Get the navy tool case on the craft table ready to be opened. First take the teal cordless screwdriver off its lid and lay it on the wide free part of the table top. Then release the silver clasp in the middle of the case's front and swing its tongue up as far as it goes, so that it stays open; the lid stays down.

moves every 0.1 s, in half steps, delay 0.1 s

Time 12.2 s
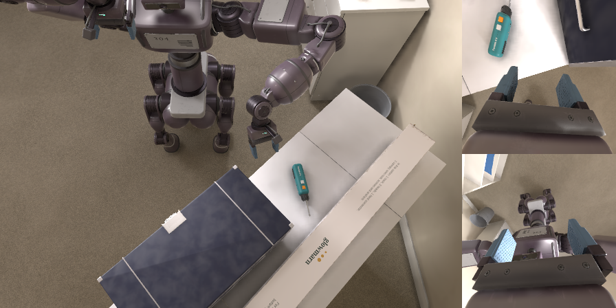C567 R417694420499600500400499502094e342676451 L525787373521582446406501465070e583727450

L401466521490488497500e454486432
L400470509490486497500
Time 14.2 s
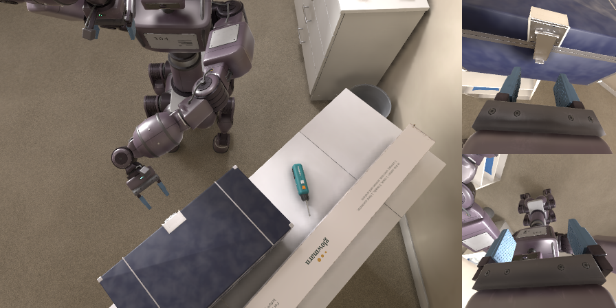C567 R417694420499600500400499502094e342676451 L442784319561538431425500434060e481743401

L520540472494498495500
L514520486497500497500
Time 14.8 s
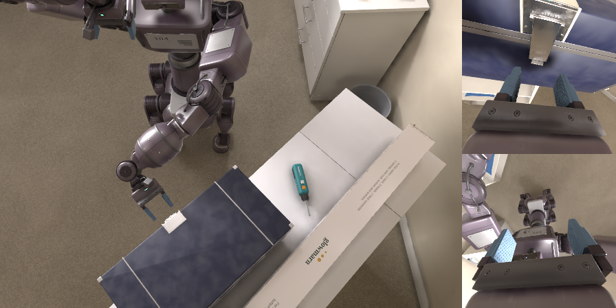C567 R417694420499600500400499502094e342676451 L445790315563534430426499433060e479748402

hold
L509500492
L518504484
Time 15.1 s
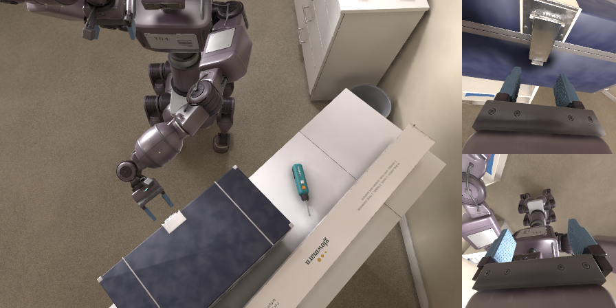C567 R417694420499600500400499502094e342676451 L445789315563534430426499433060e479748402

L527504476
L530504473
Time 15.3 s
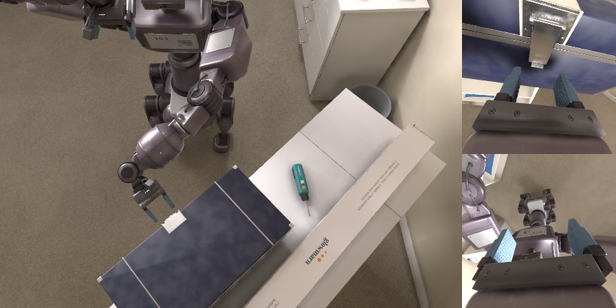C567 R417694420499600500400499502094e342676451 L447790313563534430426499433060e480749402

L526502477
L519502482
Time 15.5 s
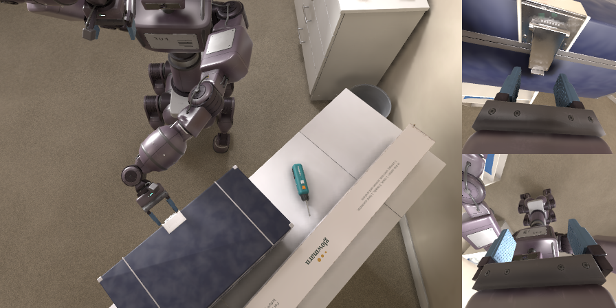C567 R417694420499600500400499502094e342676451 L451790309563534430426499433060e480750401

L515500484
L511500486
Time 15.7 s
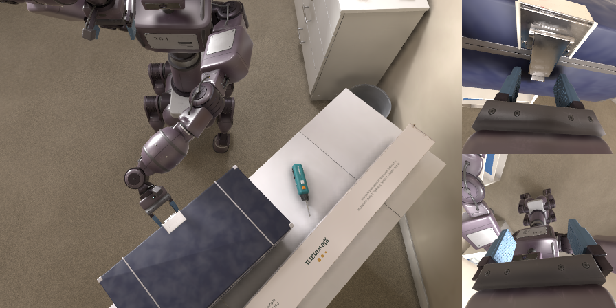C567 R417694420499600500400499502094e342676451 L453790308563534430426499433060e481751401

L506500492
hold
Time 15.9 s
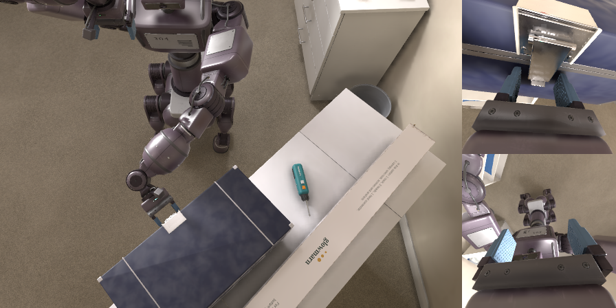C567 R417694420499600500400499502094e342676451 L453790307563534430426499433060e480751401

L504500498501500498460
L504500498501500498460
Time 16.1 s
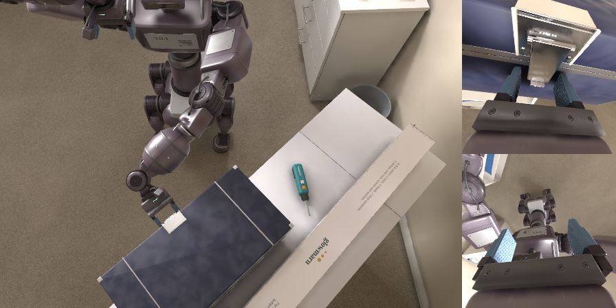C567 R417694420499600500400499502094e342676451 L453790307563534430426500433060e480751401

L503500497500500500460
L503500497500500500460
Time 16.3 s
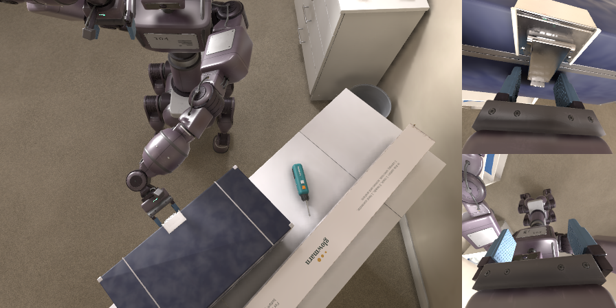C567 R417694420499600500400499502094e342676451 L453790307563534430426500433049e480751401

L504500498500500500460
L503500497500500500490
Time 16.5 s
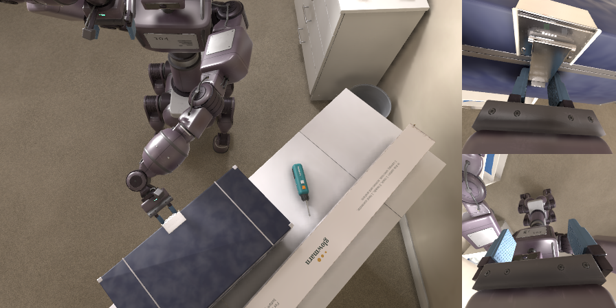C567 R417694420499600500400499502094e342676451 L453790307563534430426500433035e480751401

L503500497502500501490
L500500500505500507490
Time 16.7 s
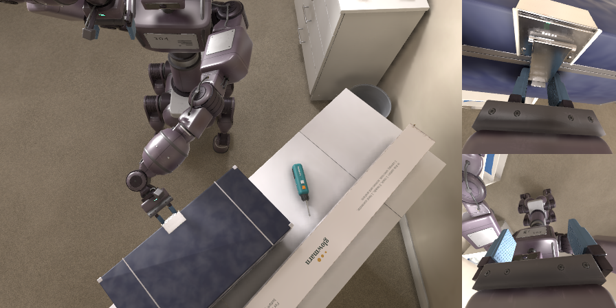C567 R417694420499600500400499502094e342676451 L453790307563534430426500433035e480751401

L496500505511500512500
L492500509516500518500
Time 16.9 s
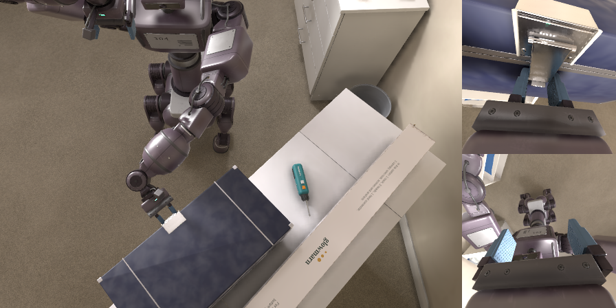C567 R417694420499600500400499502094e342676451 L453790307562539432426501433035e481750401

L488498511519500521506
L488498511518500519500
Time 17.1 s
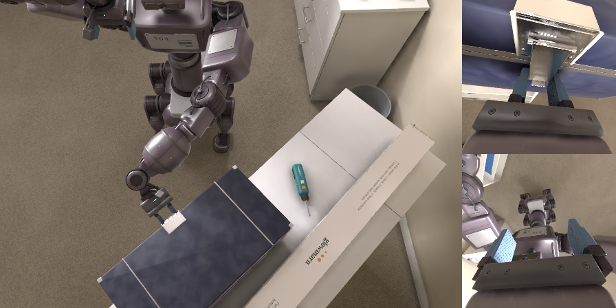C567 R417694420499600500400499502094e342676451 L452790309558550436425501433035e482749401

L490496510512500514500
L495498506507500508500
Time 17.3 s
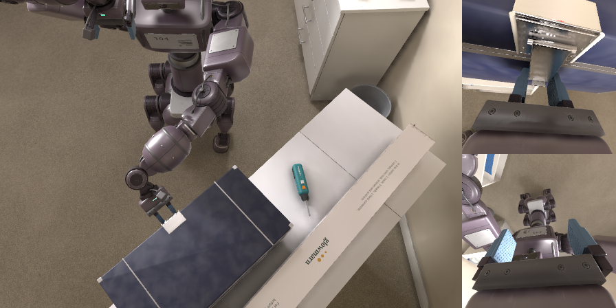C567 R417694420499600500400499502094e342676451 L451790309556555438425501433035e483748401

hold
hold
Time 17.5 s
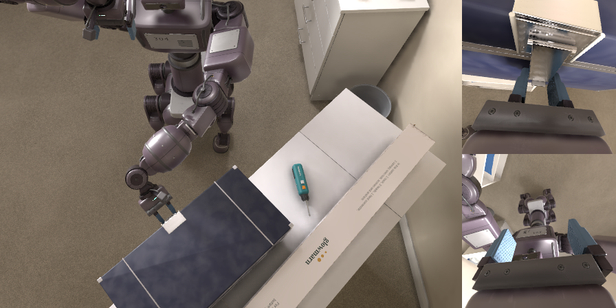C567 R417694420499600500400499502094e342676451 L451790310555556439425501433036e484747401

hold
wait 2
L495496506
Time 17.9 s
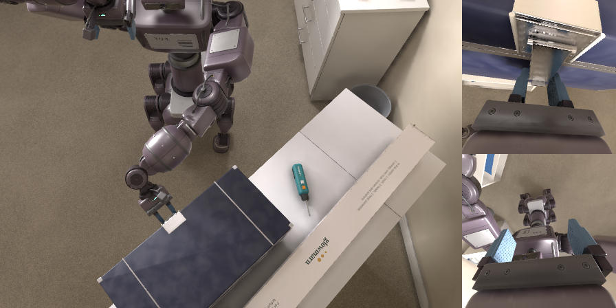C567 R417694420499600500400499502094e342676451 L451790310555556439425501433036e483747401

L490494512
L483488517497500500500
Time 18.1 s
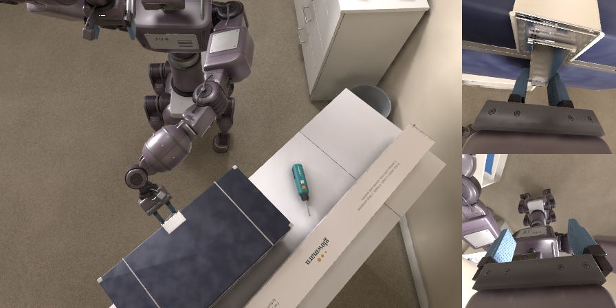C567 R417694420499600500400499502094e342676451 L450790311555556439425501433036e484747401

L482484519499500502500
L481478521505500507500
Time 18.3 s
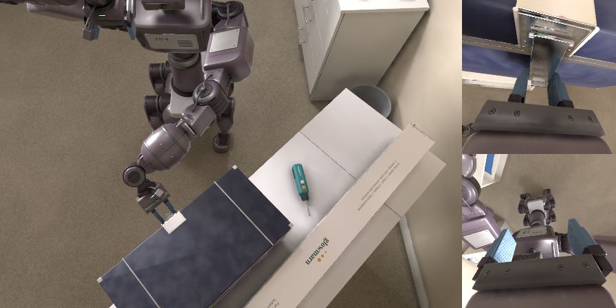C567 R417694420499600500400499502094e342676451 L448788313555557439426501433036e484745401

L481474521513500513500
L482470519519500521500
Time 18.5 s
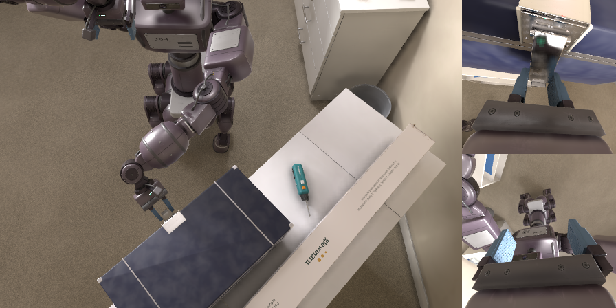C567 R417694420499600500400499502094e342676451 L446785315551565444426501433036e484743401

L485470519526500526500
L489470514527500527500
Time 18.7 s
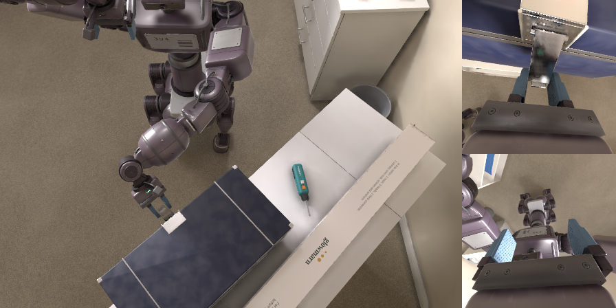C567 R417694420499600500400499502094e342676451 L445783317546573449426500433036e485741401

L492474509527500527500
L494476508527500524500
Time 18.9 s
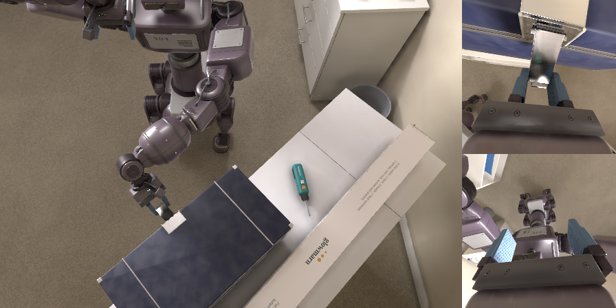C567 R417694420499600500400499502094e342676451 L443780318536584460425500433036e486740401

L495478506527500524500
L497482503524500522500
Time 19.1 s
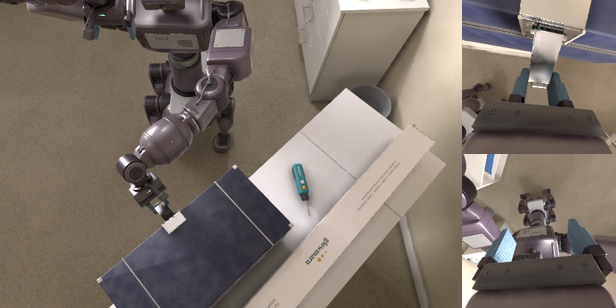C567 R417694420499600500400499502094e342676451 L443778319530589467425500433036e484739401

L499486502517500517500
L500492500
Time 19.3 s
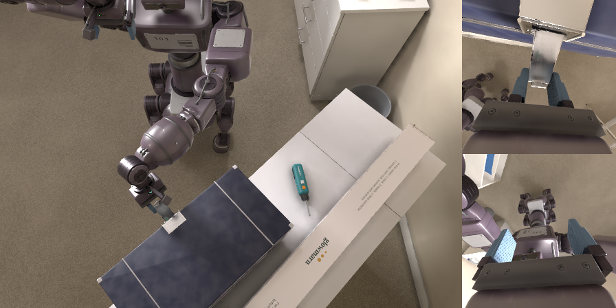C567 R417694420499600500400499502094e342676451 L443777319523594474425500433036e483739402

L501498498502500501500
hold
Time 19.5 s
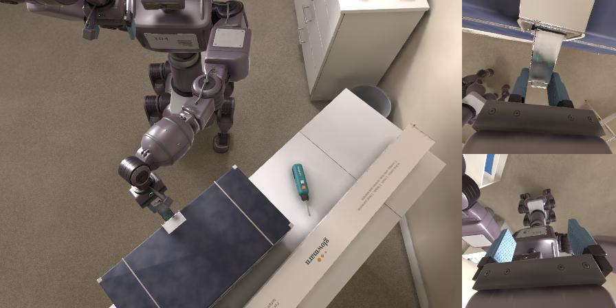C567 R417694420499600500400499502094e342676451 L443777319522594475426500433036e482739402

hold
L501500498503500503500
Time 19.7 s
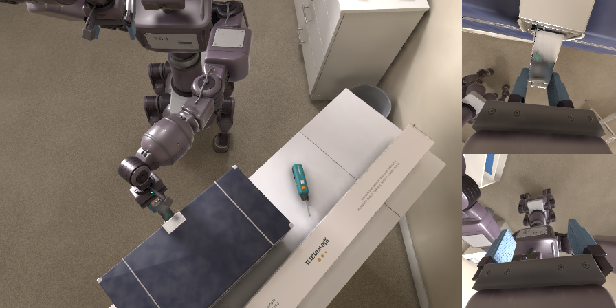C567 R417694420499600500400499502094e342676451 L443777319522594475426500433036e482739402

L500502500506500505524
hold
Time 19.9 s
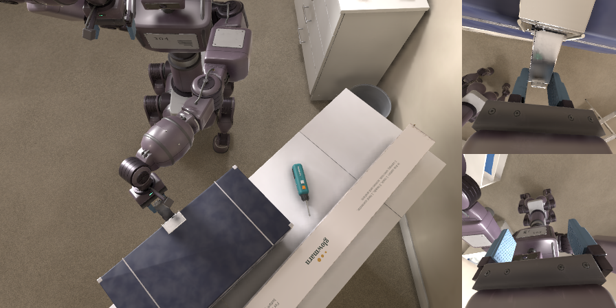C567 R417694420499600500400499502094e342676451 L443777319520595477426500433036e481739402

L501502498
hold
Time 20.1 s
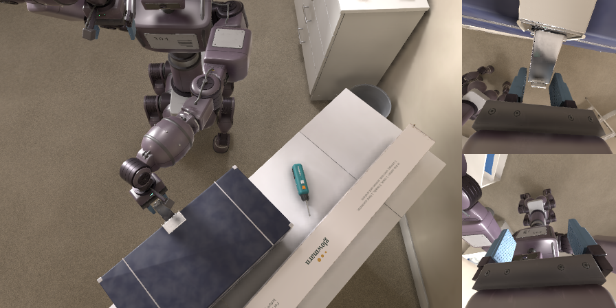C567 R417694420499600500400499502094e342676451 L443777319520595477426500433060e481739402

L500502500
hold
